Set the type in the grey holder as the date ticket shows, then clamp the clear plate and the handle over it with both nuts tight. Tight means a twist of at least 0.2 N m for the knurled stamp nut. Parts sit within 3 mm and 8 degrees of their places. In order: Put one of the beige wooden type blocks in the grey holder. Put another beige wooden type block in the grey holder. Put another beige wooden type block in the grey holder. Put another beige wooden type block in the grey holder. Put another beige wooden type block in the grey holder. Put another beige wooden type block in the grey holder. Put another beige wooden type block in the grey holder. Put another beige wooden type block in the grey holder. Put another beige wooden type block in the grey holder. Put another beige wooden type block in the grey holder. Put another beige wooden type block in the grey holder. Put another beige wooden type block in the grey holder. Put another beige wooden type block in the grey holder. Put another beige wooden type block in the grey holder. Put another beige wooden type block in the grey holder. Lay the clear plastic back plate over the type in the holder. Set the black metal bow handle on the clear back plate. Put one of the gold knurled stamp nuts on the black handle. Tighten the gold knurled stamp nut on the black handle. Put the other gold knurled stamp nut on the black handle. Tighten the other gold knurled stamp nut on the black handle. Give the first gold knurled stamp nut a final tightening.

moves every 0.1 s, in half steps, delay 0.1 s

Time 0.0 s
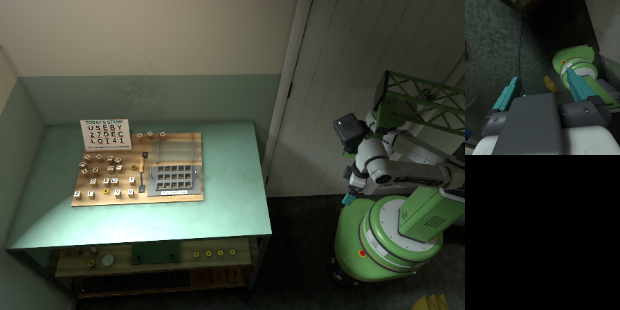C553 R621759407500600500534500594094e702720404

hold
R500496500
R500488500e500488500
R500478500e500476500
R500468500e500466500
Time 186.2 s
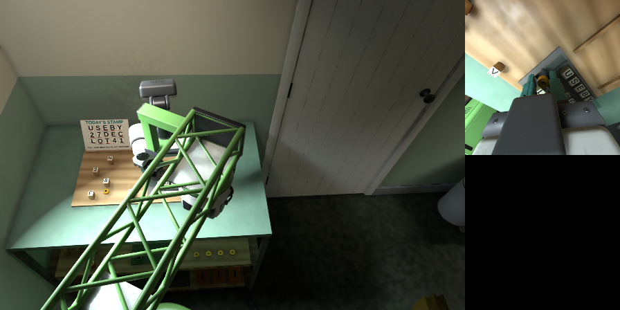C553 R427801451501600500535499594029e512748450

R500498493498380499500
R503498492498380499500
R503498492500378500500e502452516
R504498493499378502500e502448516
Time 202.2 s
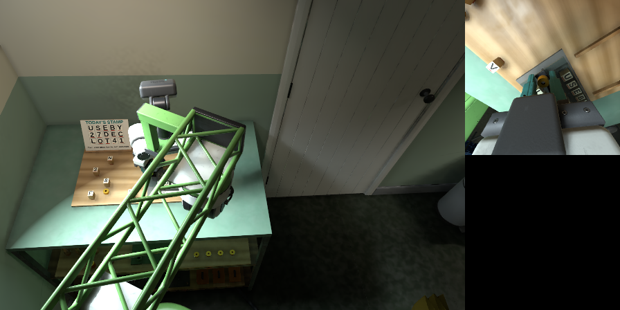C553 R426801451500600500512500599029e512739454

R503498492500380500500e496450517
R503500492500380500500e497452515
R504500493498380499500
R506498494498388499487
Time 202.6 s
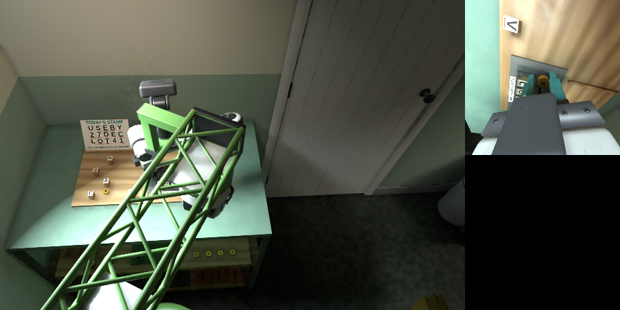C553 R427801449500600500431500572029e511729458

R504498498500430500500
R501500498500484500500
R497500501500546500500
R495500504500594500500e503532492
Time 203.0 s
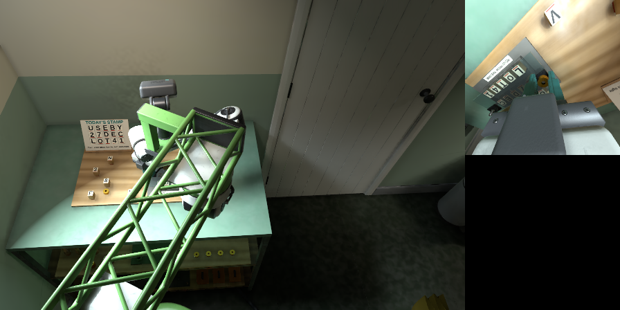C553 R428801448501600500410501543024e511727458

R494500506502618501500
R496500507502622501500
R497500508501620503500e506544485
R497500508501620503500e506540485
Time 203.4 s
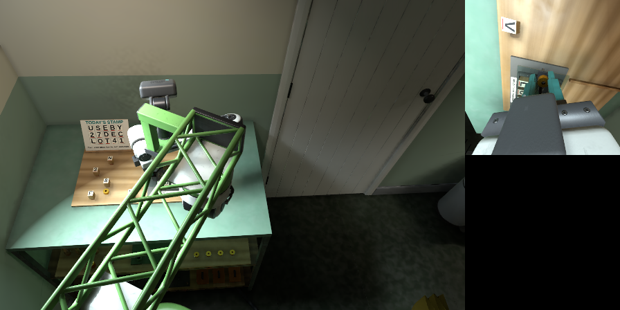C553 R427801450501600500473500596024e512737455

R500500507500620500500
R502500508500620500500
R503500507502620501500e504550476
R504500505502612501510
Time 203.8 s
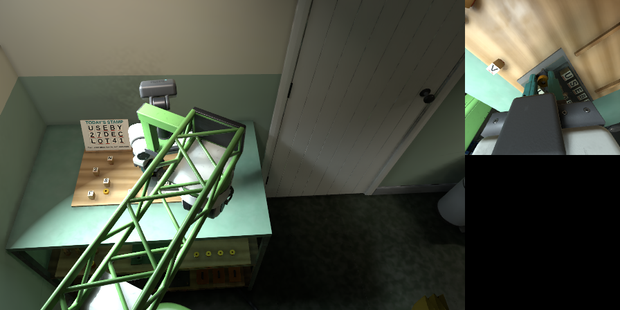C553 R427801451501600500557500582024e513747451

R503500502500570500505
hold
hold
hold
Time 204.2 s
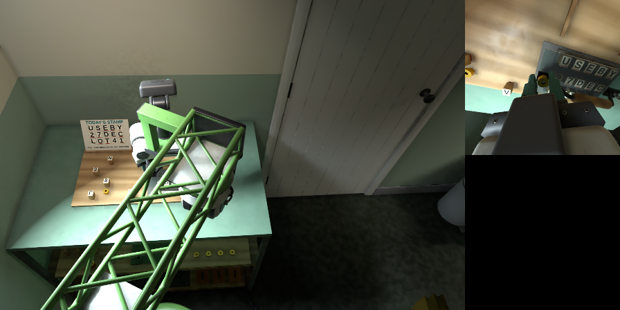C553 R427801452501600500586500551034e513751449

R500498500
hold
hold
hold
R497500498500450500500e501476513
